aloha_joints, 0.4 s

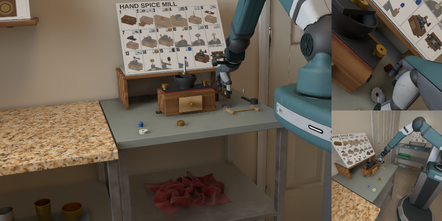R joints 93 50 90 3 -3, 34 -653 892, -3 0 -100, -2 -100 0, 29, tips 16 16 107, 16 77 107, 6 43 74. Torso joints 672. Base. Camera 605 750 1273, -23 -93 -28, -97 25 -5
[1.631, 0.866, 1.571, 0.060, -0.050, 0.30, 0.016, 0.016, 0.107, 0.016, 0.077, 0.107, 0.006, 0.043, 0.074, 0.672, 0.000, 0.000, 0.000]

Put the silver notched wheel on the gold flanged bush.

[1.652, 0.916, 1.570, 0.007, -0.076, 0.30, 0.016, 0.016, 0.107, 0.016, 0.077, 0.107, 0.006, 0.044, 0.073, 0.672, 0.000, 0.000, 0.000]
